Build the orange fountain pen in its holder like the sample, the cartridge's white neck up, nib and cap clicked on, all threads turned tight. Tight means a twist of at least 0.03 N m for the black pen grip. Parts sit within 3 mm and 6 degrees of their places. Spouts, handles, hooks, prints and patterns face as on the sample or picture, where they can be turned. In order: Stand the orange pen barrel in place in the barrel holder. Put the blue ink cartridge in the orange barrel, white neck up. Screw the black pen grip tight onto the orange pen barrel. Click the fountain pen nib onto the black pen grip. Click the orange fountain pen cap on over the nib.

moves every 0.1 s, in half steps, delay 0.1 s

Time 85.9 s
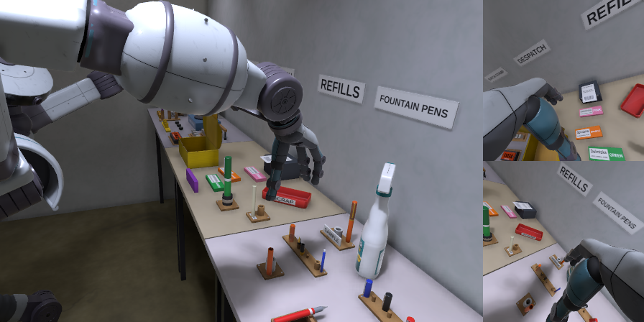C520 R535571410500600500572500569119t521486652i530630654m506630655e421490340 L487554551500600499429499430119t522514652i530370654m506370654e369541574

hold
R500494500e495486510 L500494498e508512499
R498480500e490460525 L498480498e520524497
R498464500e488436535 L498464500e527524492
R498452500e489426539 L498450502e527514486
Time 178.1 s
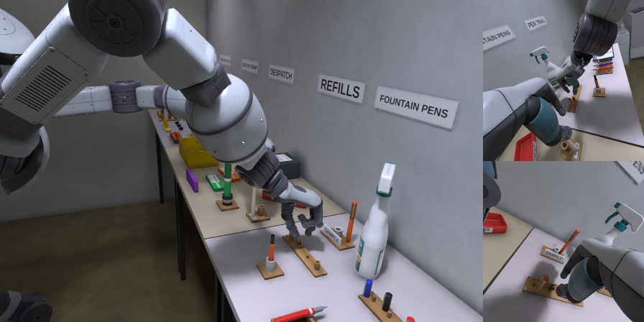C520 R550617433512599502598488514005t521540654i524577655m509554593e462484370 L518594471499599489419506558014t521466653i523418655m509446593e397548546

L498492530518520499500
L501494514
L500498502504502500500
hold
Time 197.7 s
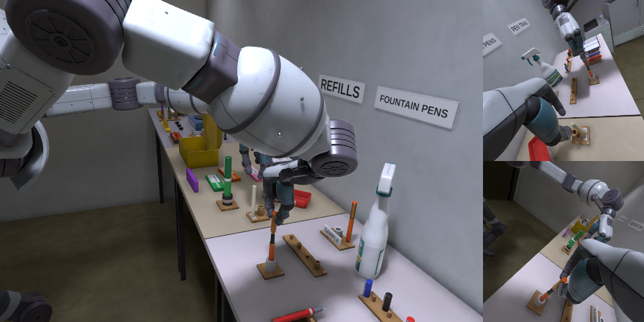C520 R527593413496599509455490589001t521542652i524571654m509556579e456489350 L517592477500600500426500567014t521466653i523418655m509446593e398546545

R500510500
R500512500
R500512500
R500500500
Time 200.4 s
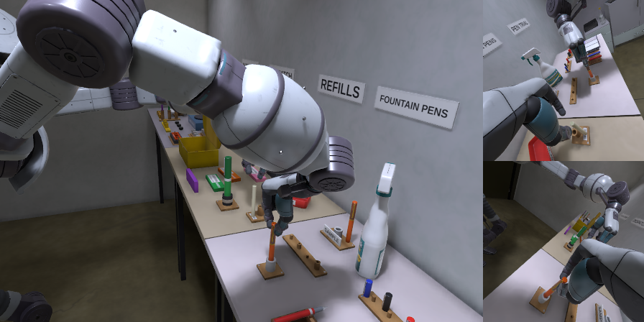C520 R527600413496600509455490589001t521542652i524572655m509556579e458492350 L517592477500600500426500567014t521466653i523418655m509446593e398546545

hold
Rt500499500i500501500
Rt500499500
Rt501498500i500502500
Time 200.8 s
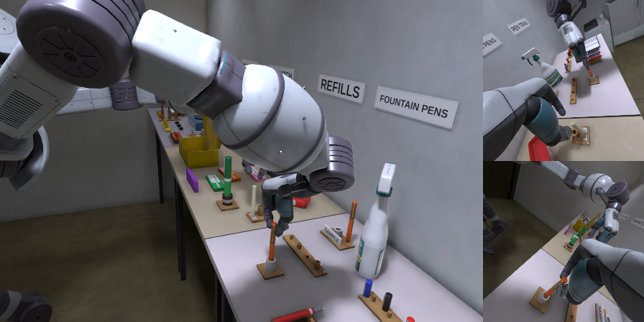C520 R527600413496600509455490589003t521540653i524573655m509556579e458492350 L517592477500600500426500567014t521466653i523418655m509446593e398546545

hold
Rt500499500i499502500m500500502
Ri500503500
Ri500503500m500499508
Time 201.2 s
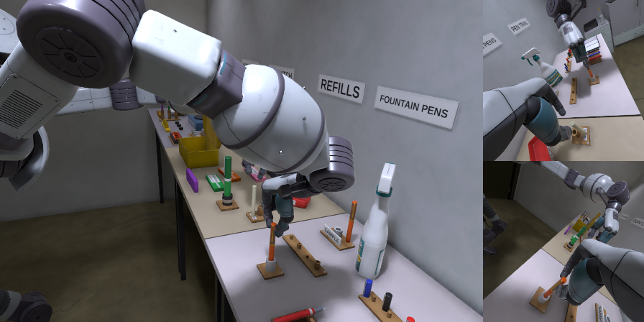C520 R528600413496600509455490589006t521539653i524575655m509556580e458492350 L517592477500600500426500567014t521466653i523418655m509446593e398546545

Rt500499501i500502500m500499505
R500498500m499499509
R500488500m499500507
R500478500m500500506
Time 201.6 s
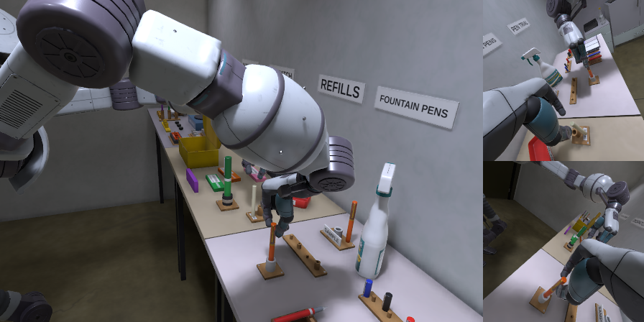C520 R527600413496599509455490589008t521538653i524578655m509554588e458492350 L517592477500600500426500567014t521466653i523418655m509446593e398546545

R500472500
R500472498
R501478492m500500501
R501486490
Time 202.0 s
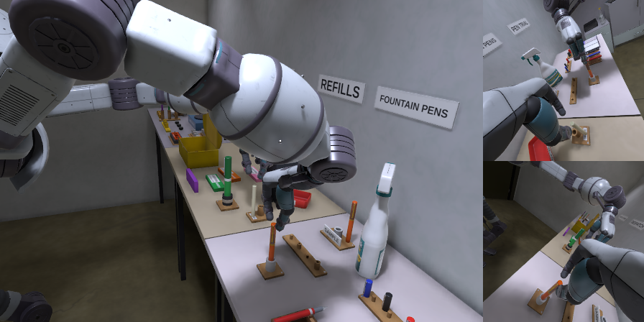C520 R528594412496600509455490589008t521538653i524578655m509554592e456489350 L517592477500600500426500567014t521466653i523418655m509446593e398546545

hold
hold
hold
Rt500504500i500498500
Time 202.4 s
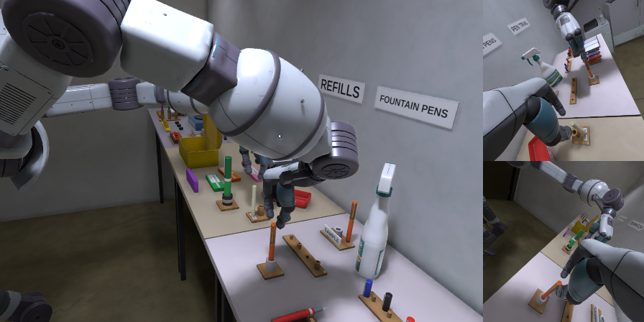C520 R528593411496599509455490589008t521538653i524578655m509554593e456489349 L517592477500600500426500567014t521466653i523418655m509446593e398546545

Rt500506500i500496500
Rt500506500i500496500
Rt500506500i500495500
Rt500505500i500496500
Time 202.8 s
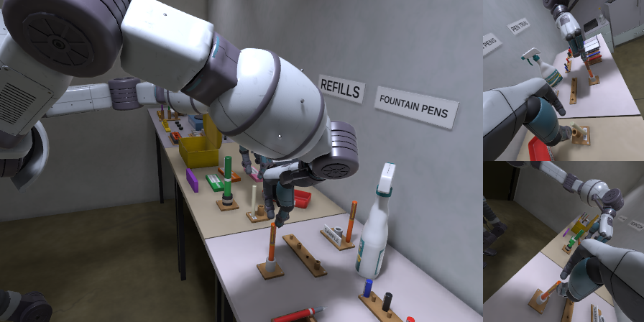C520 R528593411496599509455490589000t521544654i524573655m509554593e456489349 L517592477500600500426500567014t521466653i523418655m509446593e398546545

Rt500505500i501495500
Rt500505500i501495500
Rt500504499i501495500
Rt500502499i500496500
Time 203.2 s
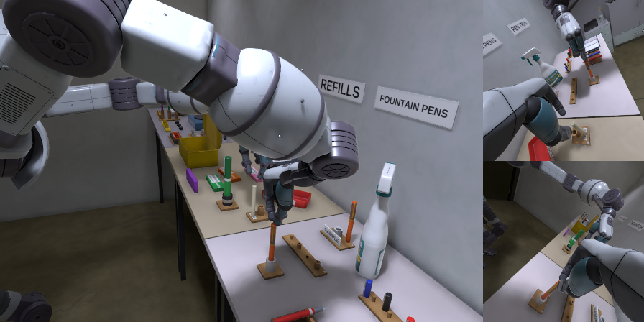C520 R528593411496600509455490589000t521550654i525568655m509554593e456489349 L517592477500600500426500567014t521466653i523418655m509446593e398546545

Rt501513496i502488496m500500498
Rt502522492i503480491m500499496
Rt501514495i502488495
Rt501505498i501496498m500500496
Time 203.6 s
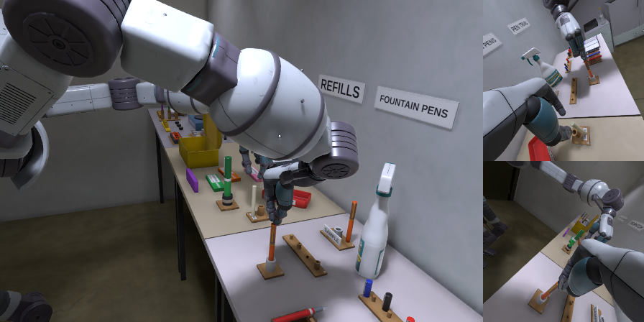C520 R528593411496599509455490589000t521552653i525566655m509553590e456489349 L517592477500600500426500567014t521466653i523418655m509446593e398546545

R500506500t501501499i501499499m500500496
R500510500m500500496
R500512500i501498500m500500497
R502510500m500501498
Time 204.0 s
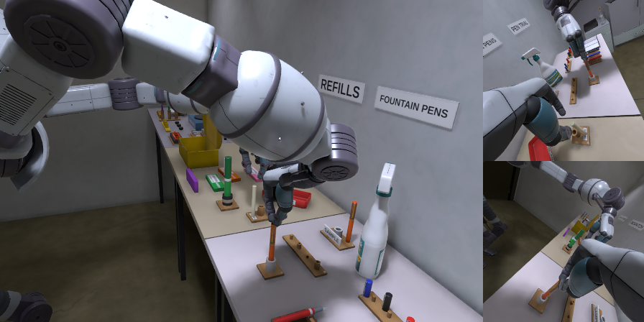C520 R528595411496599509455490589000t521551652i525568655m509554585e456490349 L517592477500600500426500567014t521466653i523418655m509446593e398546545

R500510500t501505499i501494499m500501500
R500514500t502519493i503481492
R500518498t504532485i505469484m500500499
R502520498t505535483i506466481m500501497
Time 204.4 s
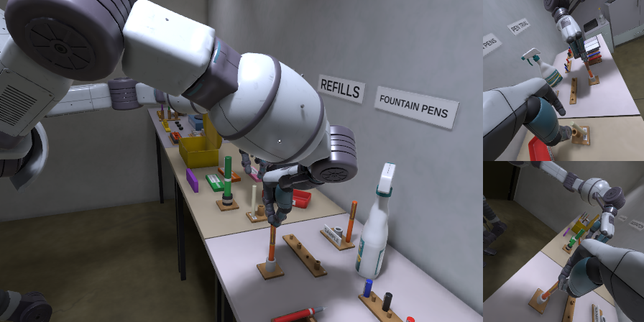C520 R527595412496599509455490589000t521552652i527565655m509555584e457490349 L517592477500600500426500567014t521466653i523418655m509446593e398546545

R502520498m500500496
Rt506534484m500500497
Ri507467482m500501497
hold
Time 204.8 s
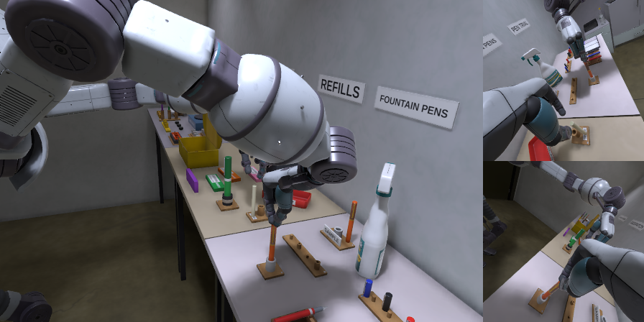C520 R527595412496599510455490589000t519553652i525565654m509555580e457491349 L517592477500600500426500567014t521466653i523418655m509446593e398546545

hold
R502502496t507532485i507469484
R504484496t505516493i503483492m500499505
R510466497t503493500i499505499m500500507
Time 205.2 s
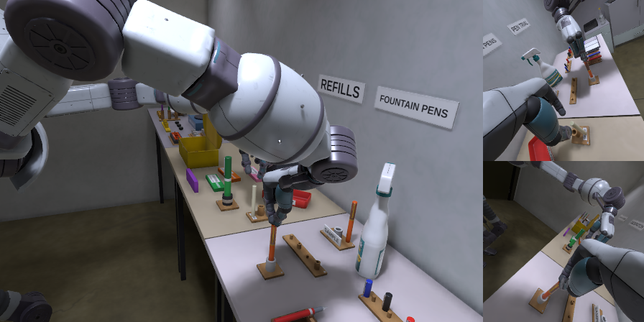C520 R528594411496599509455490589000t519553652i525566654m509556580e456490349 L517592477500600500426500567014t521466653i523418655m509446593e398546545

R515456493t502482501i498515500m500499512
R517462491m500499510
R519474491t501488501m500498505
Rm500500502
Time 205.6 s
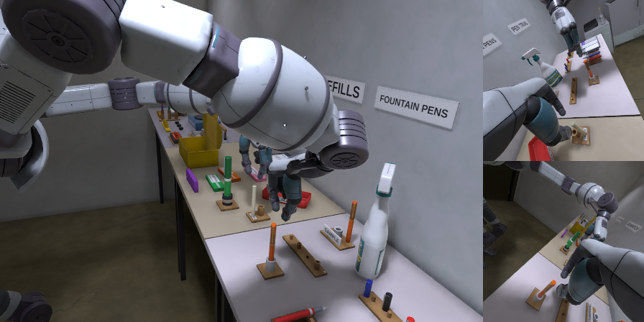C520 R531586410496599509455490589010t521537653i523580654m509554592e456488350 L517592477500600500426500567014t521466653i523418655m509446593e398546545

R506500498
hold
hold
hold
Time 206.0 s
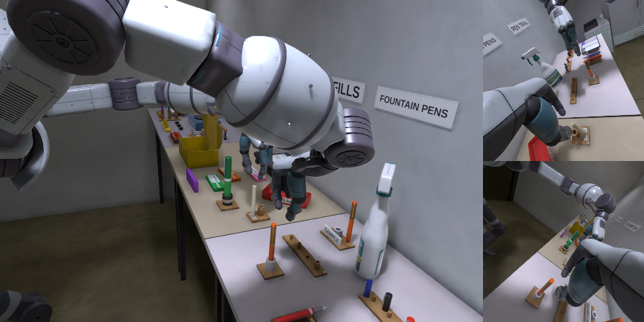C520 R532586409496599509455490589012t522535653i523581654m509554593e456489350 L517592477500600500426500567014t521466653i523418655m509446593e398546545

R496508504498494500500
R491518507498484498500
R491524511498478498500
R491522511496474498500
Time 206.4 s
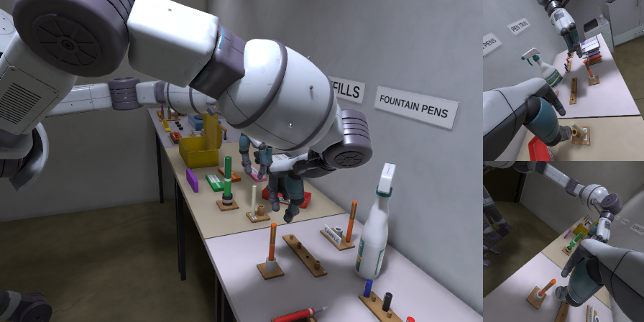C520 R531589411496600508447491584012t522535653i523581654m509554593e458490352 L517592477500600500426500567014t521466653i523418655m509446593e398546545

R491520509496476500500
R491518509498480500500
R494512506
hold
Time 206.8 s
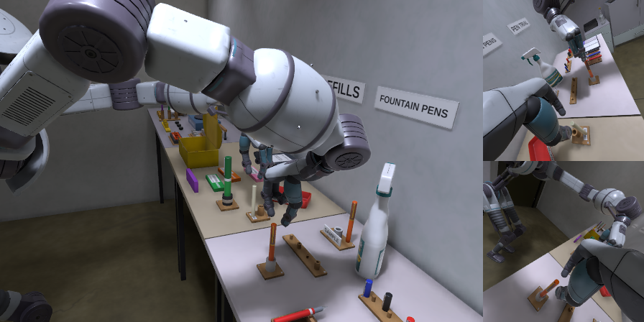C520 R529593412496600505435493576012t522535653i523581654m509554593e461492355 L517592477500600500426500567014t521466653i523418655m509446593e398546545

R498500500500500500500
hold
R500500500
hold
hold
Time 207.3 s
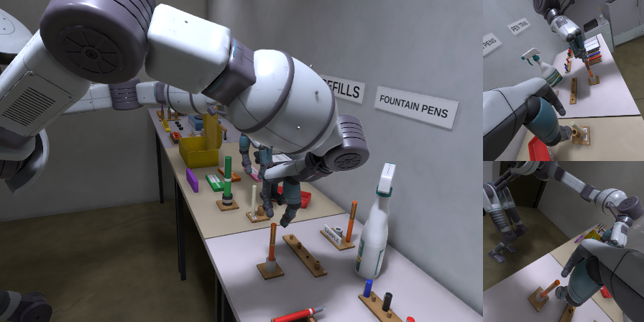C520 R529593412496600505435493576012t522535653i523581654m509554593e461492355 L517592477500600500426500567014t521466653i523418655m509446593e398546545

hold
R496508498
R492518495
R492526495e502502502
R496526496e504504504
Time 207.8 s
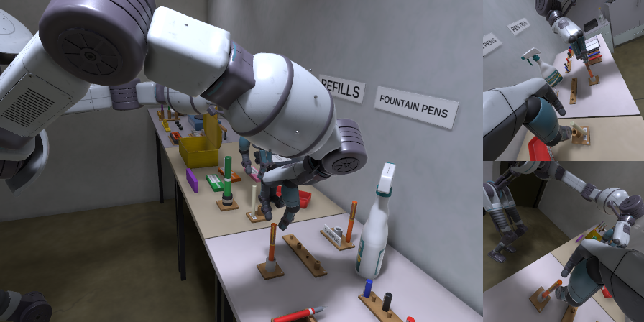C520 R528596412496600505435493576012t522535653i523581654m509554593e461492355 L517592477500600500426500567014t521466653i523418655m509446593e398546545

R500522498e506508500
R500518500e504508498
R500510500e502504500
hold
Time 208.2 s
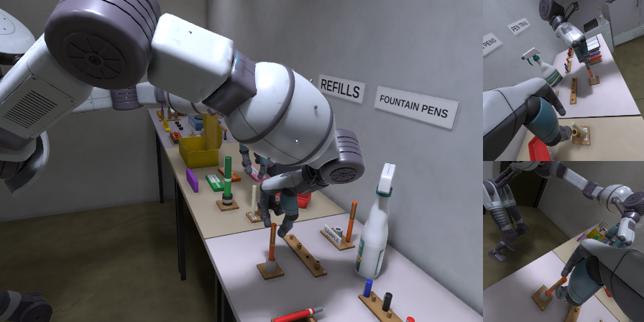C520 R528600411496600505435493576012t522535653i523581654m509554593e462494355 L517592477500600500426500567014t521466653i523418655m509446593e398546545

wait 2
Rt500501500
Rt500504500i501497500
hold
Rt500504500i500497500
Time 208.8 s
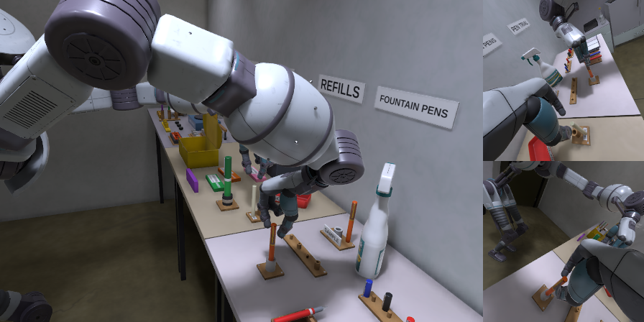C520 R528600411496600505435493576009t522538653i524579654m509554593e462494355 L517592477500600500426500567014t521466653i523418655m509446593e398546545

Rt500503500i500497500
Rt500503500i500497500
Rt499503500i500497500
Rt499503500i500497500
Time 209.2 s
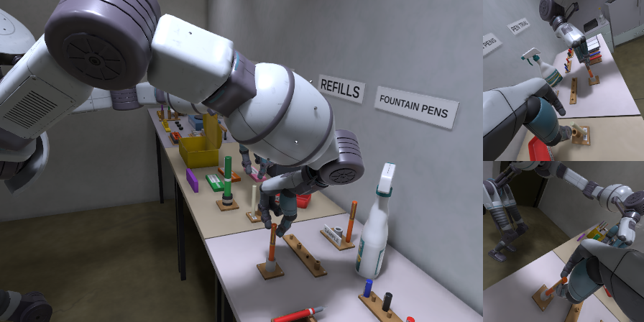C520 R527600411496600505435493576003t522541653i524576655m509554593e462494355 L517592477500600500426500567014t521466653i523418655m509446593e398546545

Rt500504500i501496500
Rt501500500i500499500
Rt501503499i501497499m500500498
Rt501507498i501493498m500499496
